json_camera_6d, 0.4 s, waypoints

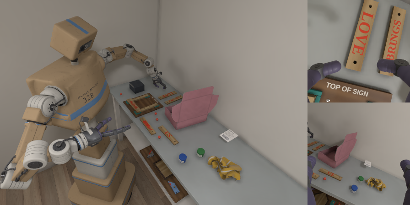R -155 89 771, 72 -35 60, 68 16 -72, 126, tips 0 -74 146, 0 74 147. L 70 -136 1692, 38 57 73, 77 24 -59, 49, tips 0 34 131, 0 -32 132. Base. Camera 1030, 3 -79 -61
{"right": {"position": [-0.155, 0.089, 0.771], "rotation": [-0.153, -0.924, -0.351, 0.680, 0.160, -0.715], "gripper": 0.126, "thumb": [0.000, -0.074, 0.146], "index": [0.000, 0.074, 0.147]}, "left": {"position": [0.070, -0.136, 1.692], "rotation": [0.514, -0.786, 0.343, 0.768, 0.245, -0.591], "gripper": 0.049, "thumb": [0.000, 0.034, 0.131], "index": [0.000, -0.032, 0.132]}, "base": [0.000, 0.000, 0.000]}

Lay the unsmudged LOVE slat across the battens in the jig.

{"right": {"position": [-0.155, 0.089, 0.771], "rotation": [-0.154, -0.923, -0.351, 0.680, 0.159, -0.716], "gripper": 0.126, "thumb": [0.000, -0.074, 0.146], "index": [0.000, 0.074, 0.147]}, "left": {"position": [0.106, -0.127, 1.718], "rotation": [0.713, -0.699, 0.048, 0.552, 0.519, -0.652], "gripper": 0.049, "thumb": [0.000, 0.034, 0.131], "index": [0.000, -0.032, 0.132]}, "base": [0.000, 0.000, 0.000]}
